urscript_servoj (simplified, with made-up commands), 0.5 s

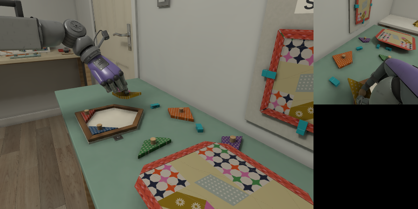R joints -28 87 116 -39 -70 117, 710 232 83, 42 24 -88, 35 -93 -9, 0, tips 16 36 122, 16 60 122, 7 33 74, -8 30 66, -17 31 59. Torso joints 596. Base. Camera 619 -396 299, 29 87 -40, 95 -32 0
servoj([-0.4940, 1.5125, 0.116, -0.6745, -1.2133, 2.0385])
rq_move(255)
set_thumb([0.016, 0.036, 0.122])
set_index([0.016, 0.060, 0.122])
set_middle([0.007, 0.033, 0.074])
set_ring([-0.008, 0.030, 0.066])
set_little([-0.017, 0.031, 0.059])
set_torso([0.596])
set_base([0.000, 0.000, 0.0000])

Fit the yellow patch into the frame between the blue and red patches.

servoj([-0.5282, 1.5148, 0.104, -0.6979, -1.4873, 2.3770])
rq_move(254)
set_thumb([0.016, 0.042, 0.120])
set_index([0.017, 0.053, 0.120])
set_middle([0.007, 0.033, 0.073])
set_ring([-0.008, 0.029, 0.066])
set_little([-0.016, 0.031, 0.060])
